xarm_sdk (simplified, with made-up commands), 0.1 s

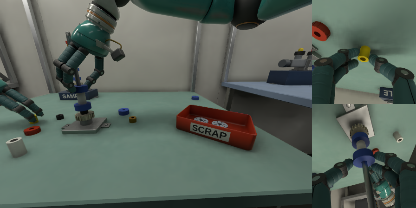R 526 65 124, 16 47 -87, -84 52 12, 34, tips 0 -27 145, 12 26 147, -12 21 146. L 611 231 25, 24 -44 -86, 68 72 -18, 16, tips 0 16 146, 12 -16 147, -12 -17 146. Base. Head -19 18. Camera 183 -30 164, 90 -31 -30, -32 -95 0
right.set_servo_cartesian([526.2, 64.6, 124.2, 171.9, 28.6, -125.6])
right.set_gripper_position(228)
right.move_thumb(0.0, -27.3, 145.2)
right.move_index(11.5, 26.0, 147.0)
right.move_middle(-11.5, 21.1, 146.1)
left.set_servo_cartesian([611.4, 231.4, 24.8, -168.4, 28.0, 142.2])
left.set_gripper_position(107)
left.move_thumb(0.0, 16.4, 145.7)
left.move_index(11.5, -15.8, 146.6)
left.move_middle(-11.5, -17.3, 146.3)
base.move(0.0, 0.0, 0.0)
head.move(-18.8, 17.7)

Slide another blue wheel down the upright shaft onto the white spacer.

right.set_servo_cartesian([517.8, 49.5, 133.3, 171.9, 28.7, -125.6])
right.set_gripper_position(306)
right.move_thumb(0.0, -33.3, 145.2)
right.move_index(11.5, 33.0, 147.0)
right.move_middle(-11.5, 31.1, 146.1)
left.set_servo_cartesian([611.5, 231.6, 24.8, -168.3, 28.0, 142.2])
left.set_gripper_position(84)
left.move_thumb(0.0, 14.4, 144.7)
left.move_index(11.5, -14.6, 146.5)
left.move_middle(-11.5, -16.3, 146.3)
head.move(-18.7, 17.7)
